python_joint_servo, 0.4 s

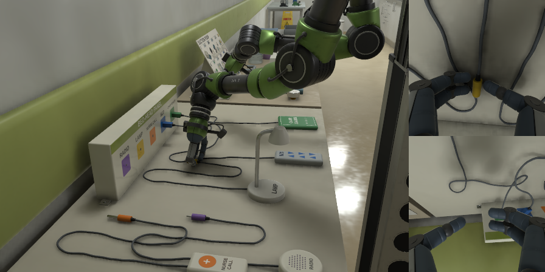R joints -1 -19 115 -44 -71 -71, 460 -286 144, 54 0 -84, 0 100 0, 36, tips 0 -27 129, 12 26 130, -12 26 131. L joints -35 12 65 -35 -94 -52, 472 29 2, 12 -5 -99, 5 100 -4, 20, tips 0 19 129, 12 -18 131, -12 -18 131. Torso joints 806. Base. Camera 205 1013 523, 21 -90 -39, -98 -22 -3
right.servo_j([-0.025, -0.334, 2.015, -0.764, -1.236, -1.239])
right.gripper.move(0.036)
right.move_thumb(0.000, -0.027, 0.129)
right.move_index(0.012, 0.026, 0.130)
right.move_middle(-0.012, 0.026, 0.131)
left.servo_j([-0.609, 0.206, 1.143, -0.606, -1.636, -0.914])
left.gripper.move(0.020)
left.move_thumb(0.000, 0.019, 0.129)
left.move_index(0.012, -0.018, 0.131)
left.move_middle(-0.012, -0.018, 0.131)
torso.move(0.806)
base.move(0.000, 0.000, 0.000)

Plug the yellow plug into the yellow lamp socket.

left.servo_j([-0.607, 0.207, 1.140, -0.606, -1.633, -0.914])
left.gripper.move(0.007)
left.move_thumb(0.000, 0.012, 0.130)
left.move_index(0.012, -0.010, 0.131)
left.move_middle(-0.012, -0.010, 0.131)
